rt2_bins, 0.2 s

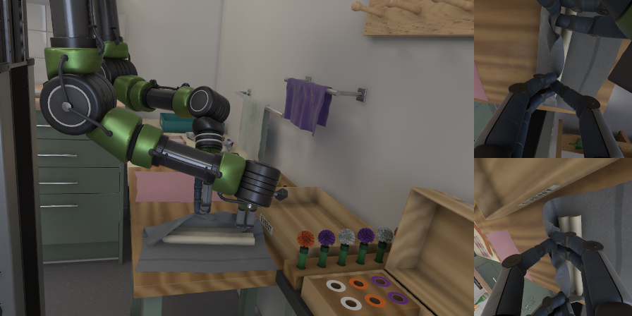R 445 -122 65, 10 51 -86, -16 -84 -52, 0, tips 0 -5 142, 12 6 145, -12 7 145. L 344 -126 94, 0 14 -99, -3 -99 -14, 0, tips 0 4 145, 12 -3 147, -12 -1 146. Camera 199 -919 455, 25 93 -28, 97 -23 10

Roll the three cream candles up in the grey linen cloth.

0 128 125 132 128 128 128 255 128 128 128 128 128 128 128 128 128 128 128 128 128 128 128 255 128 128 128 128 128 128 128 128 128
